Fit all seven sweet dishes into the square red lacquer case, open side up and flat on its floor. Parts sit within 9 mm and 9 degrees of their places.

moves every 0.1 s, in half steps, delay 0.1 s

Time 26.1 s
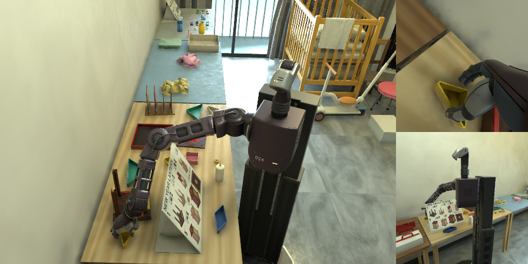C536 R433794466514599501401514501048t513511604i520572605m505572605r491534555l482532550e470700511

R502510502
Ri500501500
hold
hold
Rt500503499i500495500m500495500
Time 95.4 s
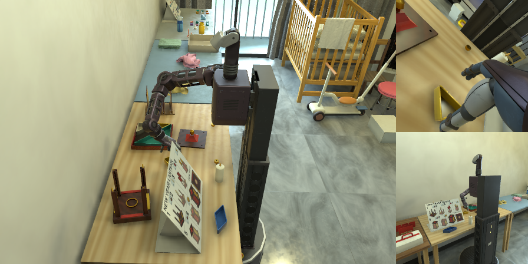C536 R473785594500600501600500497081t513490603i520589604m505590606r492534556l482533549e466704644

R510506490498494500500
hold
R502500498500500500500
hold
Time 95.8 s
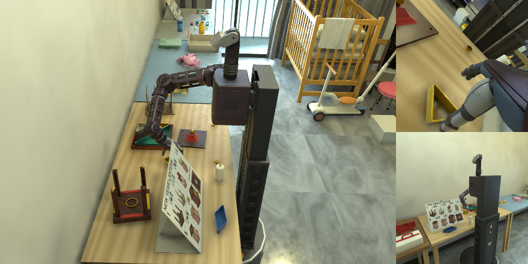C536 R474786592500600500600500502081t513490603i520589604m505590606r492534556l482533550e466705640

hold
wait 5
R500502498t499505501i500497501m500496500
R500504498t499516501i500484501m500488499
R500506498500498500500i500485501m500489500
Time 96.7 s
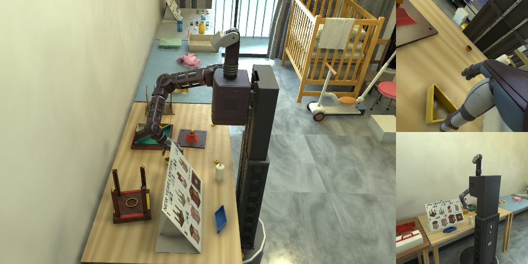C536 R474786591500600500600500502081t513491603i520588604m505589606r492534556l482533550e466705640

R500506498t500512500i500488500m500488500
R500506498500498500500t500512500i500489500m500488500
R500504498t500514500i500488500m500488500
R500504498500498500500t500514500i500488500m500488500
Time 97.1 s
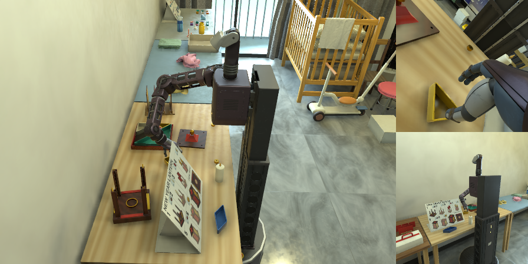C536 R474788591500600500600500503051t512508604i520571605m505574605r492534556l482533550e466706639

R502506498t500510500i500489500m500488500
R502506498t500503500i500494500m500490500
R500506498500498500500t500503500i500496500m500495500
R500506498i500498499m500499499
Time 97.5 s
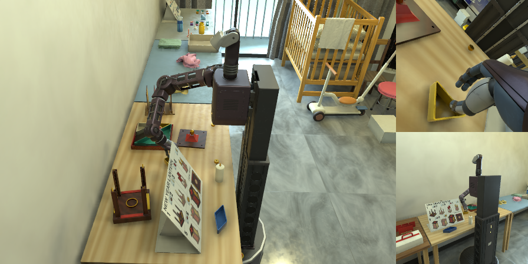C536 R474789591500600500600500504024t512521605i520557606m505559605r492534556l482533550e466707638

R500506498t501509498i500495499m500497499r500500498l500500499
R500506498502498502500t500501500i501500500m500498500r500500499l500499500
R500506496i500501500r500500501
R502512496r500500501l500500501
